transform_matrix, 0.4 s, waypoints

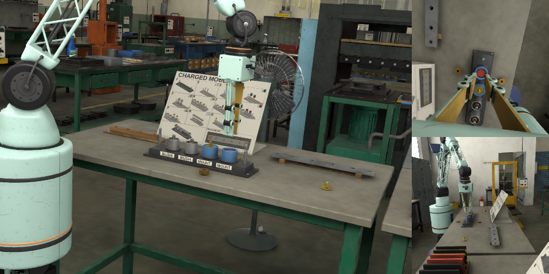R 425 -493 144, 0 1 -100, -100 0 0, 27. Base. Camera -1044 -1097 481, 88 42 -23, 44 -89 8
matrix: 0.002 -1.000 0.004 0.425 -1.000 -0.002 0.010 -0.493 -0.010 -0.004 -1.000 0.144; gripper: 0.027
base: 0.000 0.000 0.000

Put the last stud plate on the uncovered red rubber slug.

matrix: 0.002 -1.000 0.002 0.429 -1.000 -0.002 0.003 -0.594 -0.003 -0.002 -1.000 0.134; gripper: 0.033
